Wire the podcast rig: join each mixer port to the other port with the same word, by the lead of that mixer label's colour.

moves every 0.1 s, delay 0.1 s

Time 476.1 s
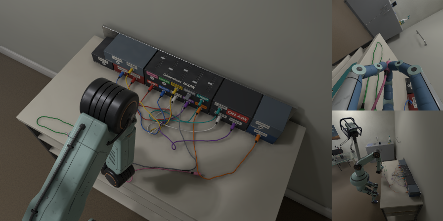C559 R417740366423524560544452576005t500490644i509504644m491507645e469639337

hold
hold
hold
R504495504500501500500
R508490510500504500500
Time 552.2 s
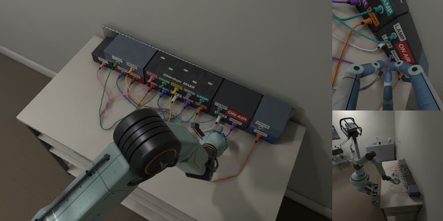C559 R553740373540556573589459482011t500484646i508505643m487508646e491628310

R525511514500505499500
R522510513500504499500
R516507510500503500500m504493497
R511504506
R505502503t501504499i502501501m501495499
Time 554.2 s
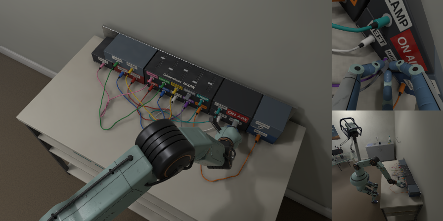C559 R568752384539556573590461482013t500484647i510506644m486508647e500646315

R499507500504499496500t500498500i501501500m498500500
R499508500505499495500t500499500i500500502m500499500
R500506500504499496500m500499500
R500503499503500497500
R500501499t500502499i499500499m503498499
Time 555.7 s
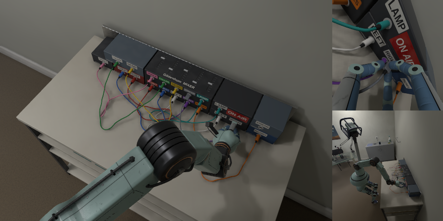C559 R567750383541547578587455480012t500484646i510505645m488508645e501647315

hold
Rt500507497i492496496m508494495
R501499497501498499500t500513494i485492491m515490491
R502497494504497498500t500517491i480490487m520487486
R504494489506496497500t500517491i480490487m521487486
R507493487507495497500t500517491i479489486
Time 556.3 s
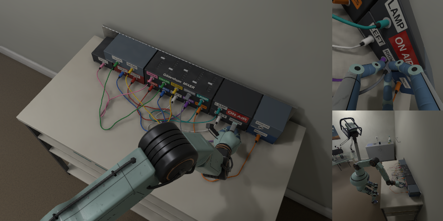C559 R567749382540544580587455481009t500486645i510505645m489507645e502648313

R514492486506496498500t500513493i481490487m518491489
R520491486t500510495i484492490m514493492
R523491487501499499500
R525491487501500499500
R525492488i484491490
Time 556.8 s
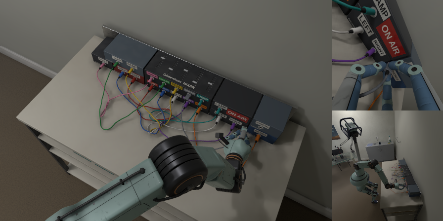C559 R576745375537536586587453482006t500488644i509505645m490504644e507650306

R525493490
R519496494
R512499497
R506500499
hold
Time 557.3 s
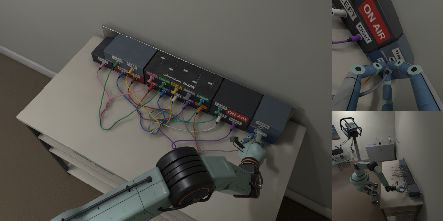C559 R587742371537536586586453482006t500488644i510505645m490504644e511653302

hold
hold
R500501501503500502500
R501501501507499504500
R501503501511498506500
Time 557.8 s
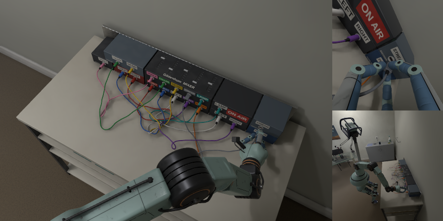C559 R587742371537534587587455481006t500488644i510505645m490504644e511654302

R501504502513498507500
R501504502515498508500
R502504502516498508500
R502504502516498508500m515493491
R501504503515498508500
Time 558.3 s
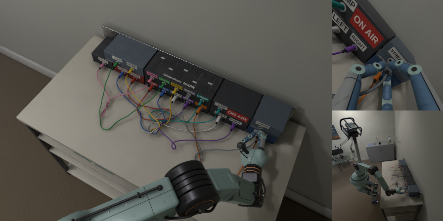C559 R588743372529515594593475475006t500488644i510505645m490504644e515667300

R501503502512498506500t500512494i482491489m516492490
R500502501509499504500t500511495i484491490m515493492
R500501500
Ri483491489m515493491
R500500500500500500500
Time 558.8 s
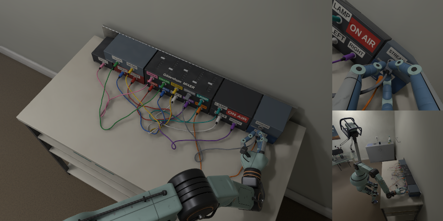C559 R588744373527502596596487474006t500488645i510505645m491504644e517678299

hold
hold
R501499501
R501499502500499501500
R501499503499499501500
R502500503
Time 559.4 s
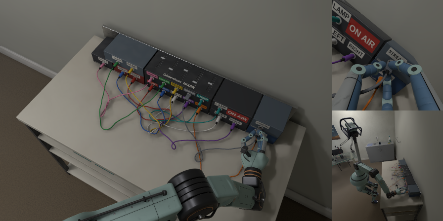C559 R588744374526503597596488475006t500488645i510505645m491504644e517678299

R502499504
R502500504
R502500504t500511494i482491489m516494491
R502500504t500513493i480489487m518492489
Rt500515491i477488484m520491486
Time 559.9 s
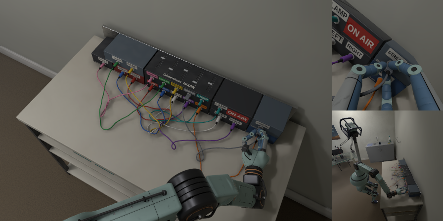C559 R589744375526503597596488475004t500490644i510504645m491502644e516679299

R502500503t500516490i476487483m522491485
hold
hold
R501500503501501501500
R500501503501502501500
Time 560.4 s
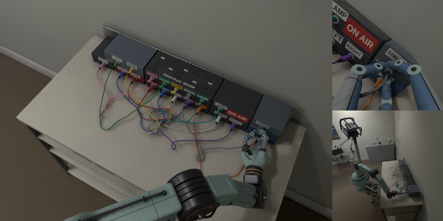C559 R589744375526503597596488475003t500490644i509504645m491502643e516679299

R500501503502504500500
R500501502502504500500
R501501504501503501500
R503500505501502501500
R504500507
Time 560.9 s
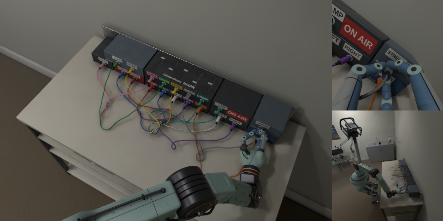C559 R589744375531501595595490469003t500490644i509504645m491502643e516678301

R505500509
hold
R504500507
hold
hold
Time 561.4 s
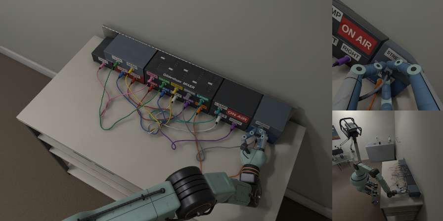C559 R590744376532500595594491469003t500489644i509503644m491501643e516679301

R504500508
R505500508
R506500510
R506500512
R505500510
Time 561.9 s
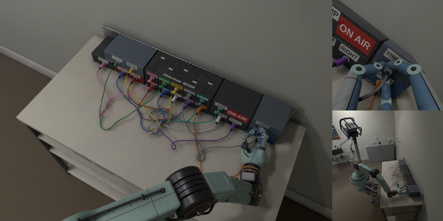C559 R590744377531500595594491469003t500489644i509502644m491500642e516680301

hold
hold
R502500505
R500500501
R500501500
